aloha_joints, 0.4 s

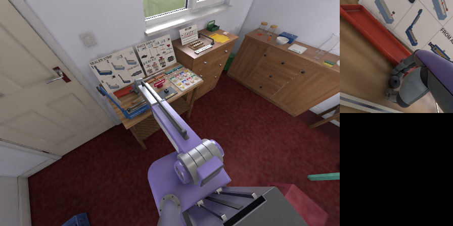R joints -5 78 229 7 -42 -11, 847 104 16, 0 0 -100, 98 22 0, 34, tips 15 23 122, 24 72 123, 6 73 123, -9 32 78, -18 32 70. Torso joints 664. Base. Camera 20 141 831, 49 -23 -84, -43 -90 0
[-0.093, 1.362, 0.229, 0.115, -0.725, -0.188, 0.37, 0.015, 0.023, 0.122, 0.024, 0.072, 0.123, 0.006, 0.073, 0.123, -0.009, 0.032, 0.078, -0.018, 0.032, 0.070, 0.664, 0.000, 0.000, 0.000]

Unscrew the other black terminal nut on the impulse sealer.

[-0.093, 1.379, 0.226, 0.112, -0.741, -0.185, 0.37, 0.015, 0.023, 0.122, 0.024, 0.071, 0.123, 0.006, 0.073, 0.123, -0.009, 0.031, 0.077, -0.018, 0.032, 0.070, 0.664, 0.000, 0.000, 0.000]
